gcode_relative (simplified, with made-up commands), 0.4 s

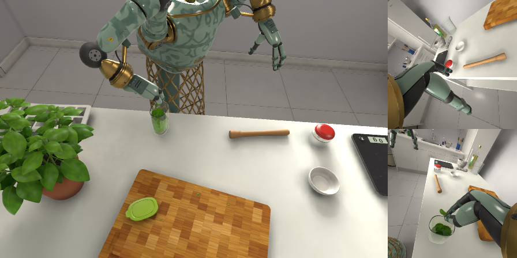R 300 -338 1048, -11 45 -89, 98 22 -1, 0, tips 13 32 104, 14 44 104, 5 38 53. L 402 -5 1090, 0 0 -100, -100 0 0, 81, tips 13 10 103, 18 -89 104, 3 -89 105. Camera 677 -586 1505, -41 44 -80, 68 73 6

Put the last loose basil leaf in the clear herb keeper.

T1 G91 G1 X-11.9 Y11.2 Z-4.7 A2.4 B-0.3 C2.7 S0.0
T2 G91 G1 X0.3 Y-0.3 Z-0.1
